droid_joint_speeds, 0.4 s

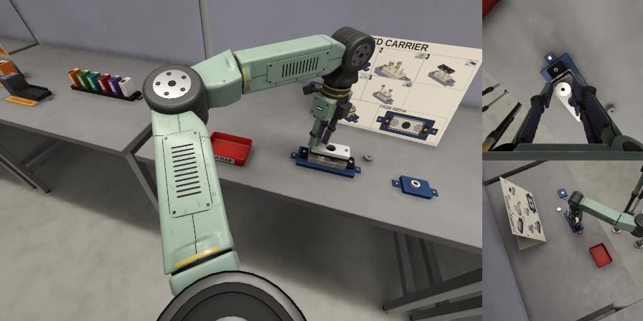R joints -17 108 85 93 72 94 -108, 672 -279 90, 0 0 -100, 51 -86 0, 34. Torso joints 618. Camera 235 -8 497, 68 -7 -73, -11 -99 0

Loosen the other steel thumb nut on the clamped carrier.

[0.03, -0.14, -0.12, -0.01, 0.13, 0.14, 2.02, 0.72, 0.000]
